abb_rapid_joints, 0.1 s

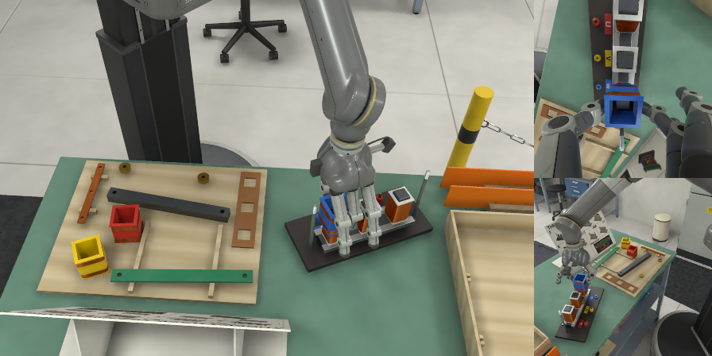R joints 2 57 -14 78 2 55 -12, 705 -130 935, 1 0 -100, 91 -42 1, 49, tips 0 -37 175, 30 95 176, 0 35 178, -30 94 176. Torso joints 880. Base. Camera 1080 -723 1795, -46 48 -75, 72 70 1
MoveAbsJ [2.4,56.5,-14.4,77.6,2.2,55.3,-12.0], vmax, fine, tool0;
g_MoveTo 48.8;
Set_thumb [0.0,-36.9,175.3];
Set_index [30.3,95.1,175.9];
Set_middle [0.0,35.2,177.6];
Set_ring [-30.3,94.5,176.1];
Set_torso [880.3];
Set_base [0.0,0.0,0.0];

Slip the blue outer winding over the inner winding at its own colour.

MoveAbsJ [2.8,58.8,-13.9,77.1,3.2,53.0,-11.6], vmax, fine, tool0;
g_MoveTo 34.0;
Set_thumb [0.0,-6.8,165.5];
Set_index [30.3,94.8,176.0];
Set_middle [0.0,-9.8,158.6];
Set_ring [-30.3,94.3,176.8];
